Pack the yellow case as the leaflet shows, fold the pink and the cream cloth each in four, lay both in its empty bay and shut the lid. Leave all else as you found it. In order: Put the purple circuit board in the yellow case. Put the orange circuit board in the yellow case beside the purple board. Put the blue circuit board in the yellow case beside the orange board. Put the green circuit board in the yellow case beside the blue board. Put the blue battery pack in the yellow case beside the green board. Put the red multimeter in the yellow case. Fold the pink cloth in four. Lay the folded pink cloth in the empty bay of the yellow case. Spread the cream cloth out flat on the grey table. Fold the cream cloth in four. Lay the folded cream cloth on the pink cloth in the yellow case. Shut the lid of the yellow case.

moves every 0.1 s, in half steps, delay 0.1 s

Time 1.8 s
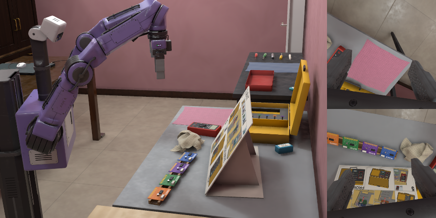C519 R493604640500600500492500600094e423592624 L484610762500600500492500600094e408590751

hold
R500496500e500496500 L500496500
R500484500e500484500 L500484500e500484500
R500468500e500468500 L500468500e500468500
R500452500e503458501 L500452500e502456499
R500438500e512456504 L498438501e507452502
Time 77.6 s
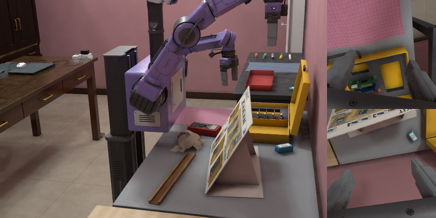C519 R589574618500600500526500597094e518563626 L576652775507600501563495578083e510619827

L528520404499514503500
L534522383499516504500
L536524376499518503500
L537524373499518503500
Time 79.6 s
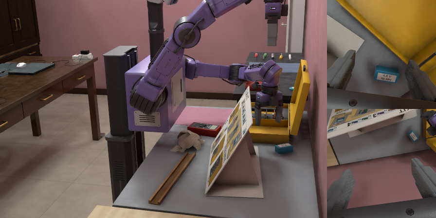C519 R589574617500600500526500597094e518563626 L602669673499600501596500528083e583635754

L539518417497516499500e484516404
L547524433499510498500e480514416
L551526446
L546522461
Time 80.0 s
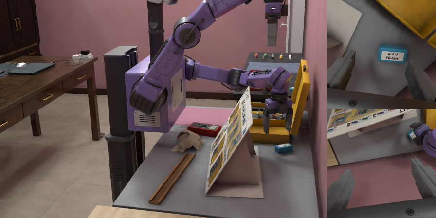C519 R589574617500600500526500597094e518564626 L608672659499600501598501519083e580637736

L536516475
L521508488
L511504496
hold
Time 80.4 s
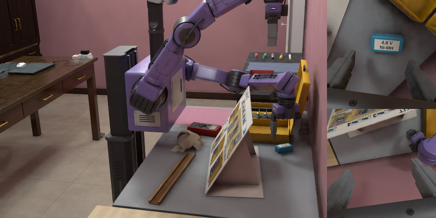C519 R589574617500600500526500597094e518563626 L613675654499600501598501519083e577636728

hold
hold
L501508504
L503520508500498500500
L505538513500496500500e499526515
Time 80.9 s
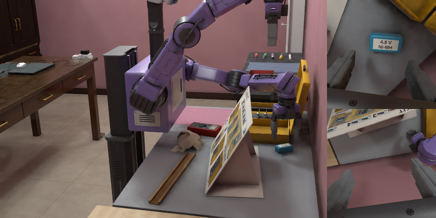C519 R589574617500600500526500597094e518563626 L614675654500600500598500519083e577637728

L506550517500494500500e498534518
L505556513500494500500e496534514
L503552508e494530508
L501540504
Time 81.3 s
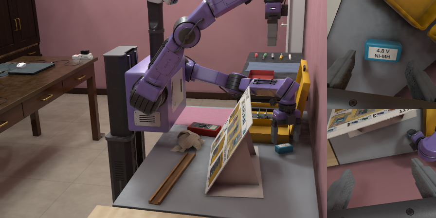C519 R589574617500600500526500597094e518563626 L614683656500600500598500521083e577641730

L501526502
hold
L500506500
hold
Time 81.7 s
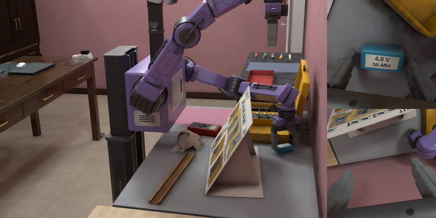C519 R589574617500600500526500597094e518563626 L615688657500600500598500522083e577644731

L500500500500500500460
L500500500500500500460
L500500500500500500460
L500500500499500498490
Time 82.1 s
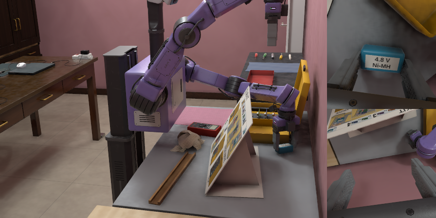C519 R589574617500600500526500597094e518563626 L615689657500600500598500522067e576644731

L500498500499500498490
L500500500500500500490
hold
hold
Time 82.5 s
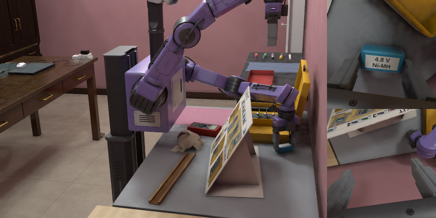C519 R589574617500600500526500597094e518563626 L615689657500600500598500522067e577644731

hold
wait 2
L499486498
L497470497
L492446496500502500500
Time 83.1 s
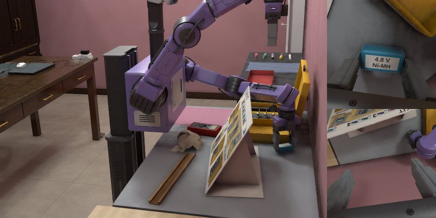C519 R589574617500600500526500597094e518563626 L615688657500600500598500522067e577644731

L487430498e507470502
L475426508500502500500e510474518
L464432523500502500500e514480535
L453446541500498500500
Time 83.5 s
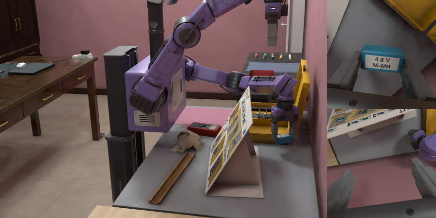C519 R589574617500600500526500597094e518563626 L612676657500600500598500521067e578639731

L447458561500494500500
L449472585501486502500e518488602
L456480606501478502500e513488618
L466488624501472504500e504488630
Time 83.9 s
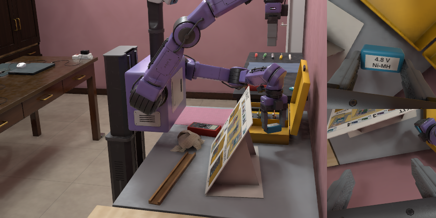C519 R589574617500600500526500597094e518563626 L603669668501600499597499526067e582637744

L471492632501466504500e494488635
L475494636501464504500e484484632
L478494634503462501500e472484634
L481496629503458501500e464482624
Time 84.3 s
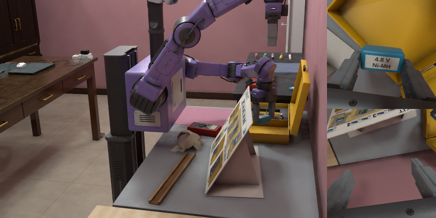C519 R589574617500600500526500597094e518563626 L599668690501600499590500544067e581635767

L483496624503456501500e457482614
L483498618501454502500e450486606
L486500613501454502500
L487502610501452502500
